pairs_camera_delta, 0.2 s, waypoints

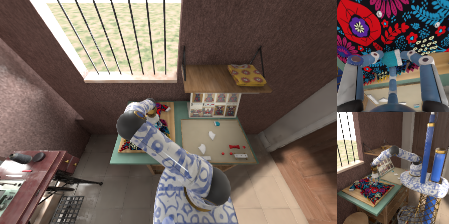R -108 110 872, 1 63 78, 69 -57 44, 43, tips 0 -32 146, 24 14 146, -24 14 146. Base. Head 0 52. Camera 829, 0 -62 -78

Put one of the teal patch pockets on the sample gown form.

position x=+0 y=+0 z=+1 rotation rx=+0.1 ry=-0.3 rz=+0.2 grip=-15 thumb thumb_x=+0 thumb_y=+2 thumb_z=-1 index index_x=-3 index_y=-2 index_z=-1 middle middle_x=+3 middle_y=-1 middle_z=-1 | base forward=+0 left=+0 turn_left=+0.0 | head pan=+0.1 tilt=+0.0
